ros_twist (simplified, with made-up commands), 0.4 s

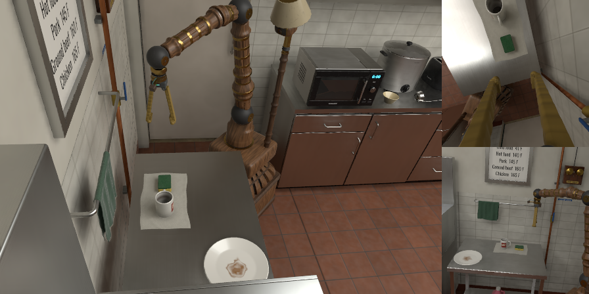R 705 -37 318, -1 -1 -100, 59 -81 0, 90. Camera 1641 967 1273, -64 -44 -63, -61 79 7

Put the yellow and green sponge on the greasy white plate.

twist: {linear: {x: 0.105, y: 0.115, z: -0.215}, angular: {x: 0.00, y: 0.00, z: 0.32}}
gripper: {position: 0.090}
